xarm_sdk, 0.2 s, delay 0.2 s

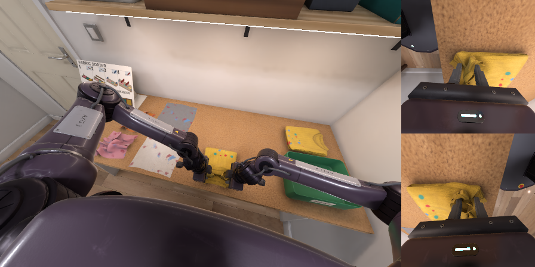R 364 -61 42, 15 23 -96, -99 -3 -17, 30. L 358 53 42, 15 -22 -96, 99 7 14, 30. Base. Camera 127 19 710, 57 15 -81, 26 -97 0
right.set_servo_cartesian([364.3, -61.1, 42.0, -170.2, 12.5, -85.8])
right.set_gripper_position(229)
left.set_servo_cartesian([358.1, 52.9, 42.1, 171.6, 13.2, 92.0])
left.set_gripper_position(233)
base.move(0.0, 0.0, 0.0)

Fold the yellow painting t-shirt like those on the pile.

right.set_servo_cartesian([345.8, -62.5, 40.9, -174.3, 12.6, -86.2])
left.set_servo_cartesian([339.3, 52.5, 40.7, 175.7, 13.2, 92.6])
base.move(0.1, 0.0, 0.0)
